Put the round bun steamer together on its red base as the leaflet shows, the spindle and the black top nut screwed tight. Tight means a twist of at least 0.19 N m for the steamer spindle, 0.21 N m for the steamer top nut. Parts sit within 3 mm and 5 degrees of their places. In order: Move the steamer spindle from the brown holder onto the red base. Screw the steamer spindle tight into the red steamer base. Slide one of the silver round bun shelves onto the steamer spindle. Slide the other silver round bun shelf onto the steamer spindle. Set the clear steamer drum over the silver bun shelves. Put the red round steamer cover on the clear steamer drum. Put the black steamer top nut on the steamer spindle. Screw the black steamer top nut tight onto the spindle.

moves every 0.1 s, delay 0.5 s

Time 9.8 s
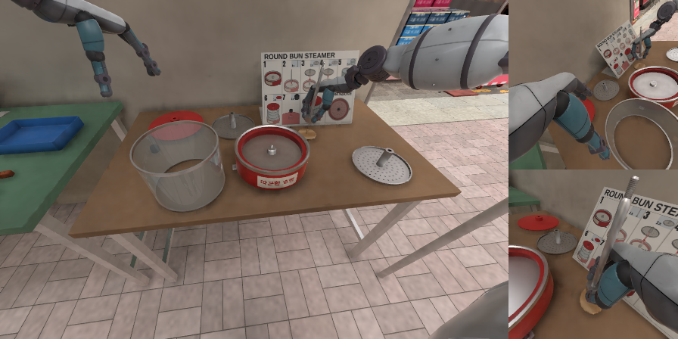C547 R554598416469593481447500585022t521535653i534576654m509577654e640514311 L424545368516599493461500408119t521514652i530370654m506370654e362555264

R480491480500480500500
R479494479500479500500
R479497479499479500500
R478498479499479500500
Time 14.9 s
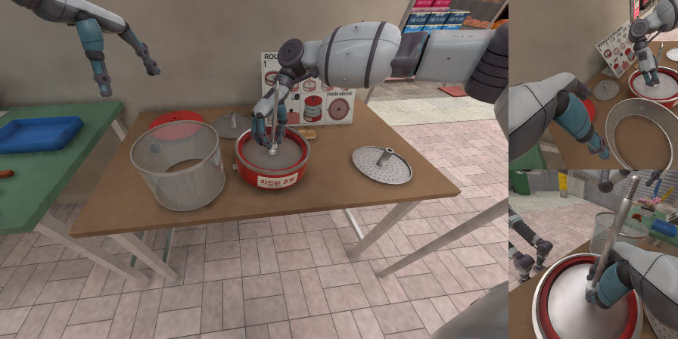C547 R512597373514594470410500457022t521534653i534575654m508577654e612527336 L424544368516599493461500408119t521514652i530370654m506370654e362555264

hold
hold
hold
R501501501500513500500e512489493
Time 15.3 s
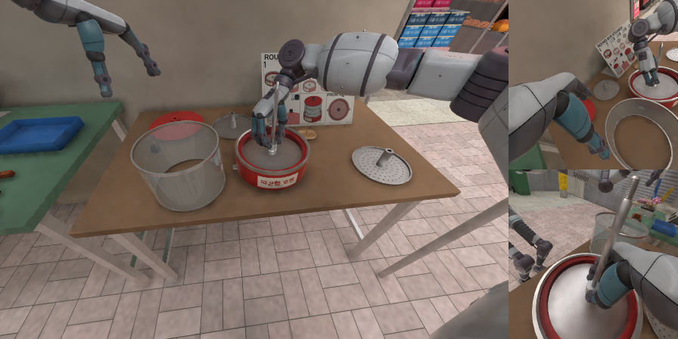C547 R512598373514594470410500457022t521534653i534575654m508577654e613537336 L424545368516598493461500408119t521514652i530370654m506370654e362555264

R502502501500527499500e527477483
R503502501501540500500
R503502501501548500500
R503502501500548500500
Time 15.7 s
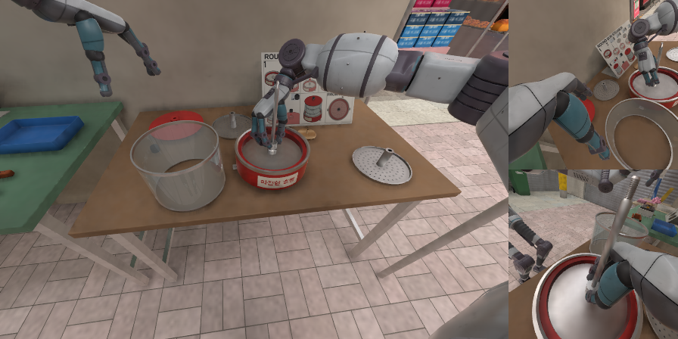C547 R512597373514594470409500458022t521534653i534575654m508577654e614539335 L424545368516598493461500408119t521514652i530370654m506370654e362555265

R502502501500542501500
R501502501501537501500
R501503500501535500500e522497478
R501503500500533500500
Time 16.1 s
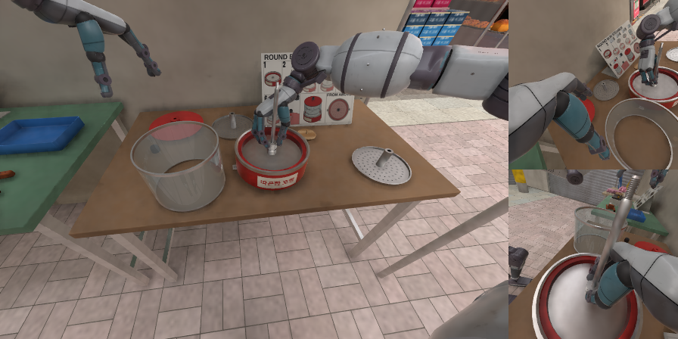C547 R512598374503594467400501496022t521534653i534575654m508577654e622533330 L423545368516598493461500408119t521514652i530370654m506370654e362555265

R501503500500532500500
R500503500501530500500
R500503500501530500500
R500503501500531500500e503502498
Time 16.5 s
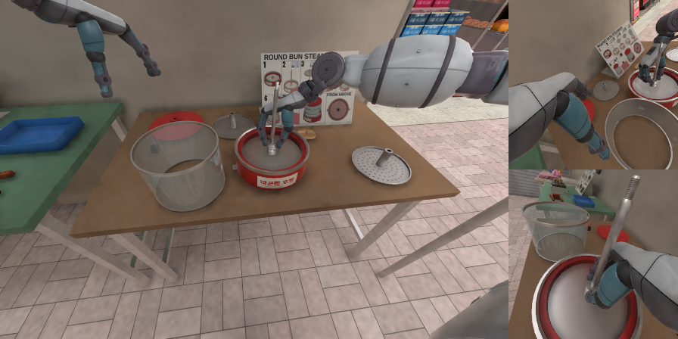C547 R512598374484594471414501551022t521533653i534574654m508576654e637530318 L423545368516598493461500408119t521514652i530370654m506370654e362555265

R500503501500532499500
R500503501500533499500
R499503501501533500500
R499503501501537500500e480498520 Le500500499
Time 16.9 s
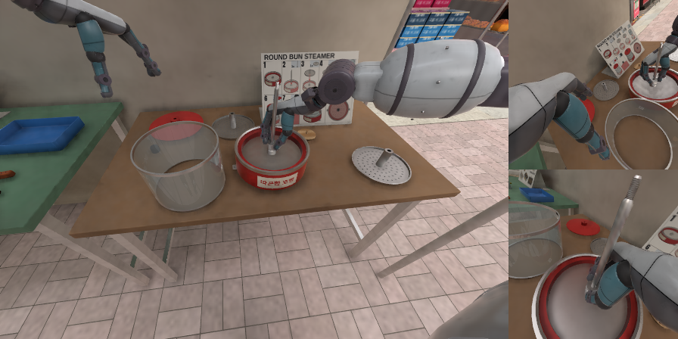C547 R512598374473594481443501582022t521533653i534574654m508576654e643529311 L423545368516598493461500408119t521514652i530370654m506370654e362555265

R499503501500542499500
R499503501500547499500
R499503501500552498500e444491546
R499503501500555498500
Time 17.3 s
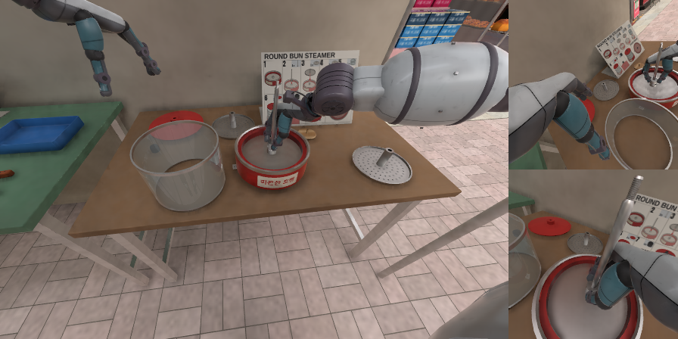C547 R513597374467594494484501599022t521532653i534573654m508575653e643528311 L424544368516599493461500408119t521514652i530370654m506370654e362555265

R498502502500551498500
R498502503500542498500t505532490i498490496e445499532
R499502503500526498500
R500502504500512498500
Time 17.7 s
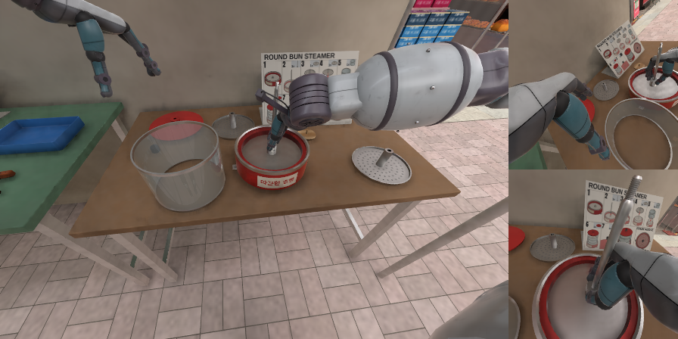C547 R513597374468594513542502591022t520532653i533573654m508575653e633527321 L424545368516599493461500408119t521514652i530370654m506370654e362555265

hold
hold
hold
R500501501500500500500
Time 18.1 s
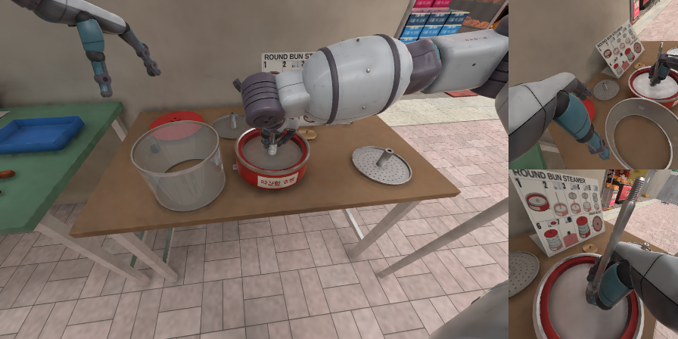C547 R513597374481594528586502552021t518532653i533572654m508576653e611525336 L424545368516598493461500408119t521514652i530370654m506370654e363555265

hold
hold
hold
R500500500500500500500
hold
